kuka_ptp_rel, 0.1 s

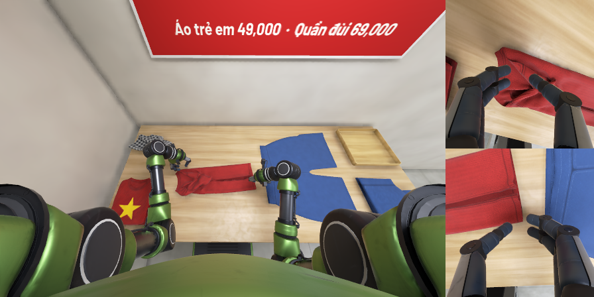R joints 9 -16 124 42 -102 88, 387 -191 909, 18 0 -98, 1 -100 0, 22, tips 0 -20 146, 12 19 147, -12 19 147. L joints 12 1 107 40 -98 107, 478 236 898, 1 0 -100, 35 -94 0, 28, tips 0 23 146, 12 -22 147, -12 -22 147. Torso joints 686. Base. Head 0 57. Camera 102 0 1678, 54 0 -84, 0 -100 0

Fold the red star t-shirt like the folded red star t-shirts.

R: GRIP(21.9)
L: PTP_REL {A1 0.96, A2 1.17, A3 -1.43, A4 0.27, A5 -2.45, A6 -2.64}
L: GRIP(28.3)
